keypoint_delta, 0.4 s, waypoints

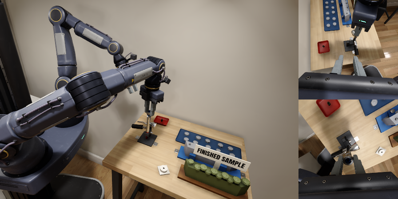R 39 422 655, 0 100 0, 67 0 -74, 27. L -50 368 763, 46 81 -35, -60 0 -80, 27. Base. Camera 606, 4 48 88, 100 -9 0

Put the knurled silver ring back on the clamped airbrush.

R500504500519500481483500521 L501500501499500498500500498 B500500500
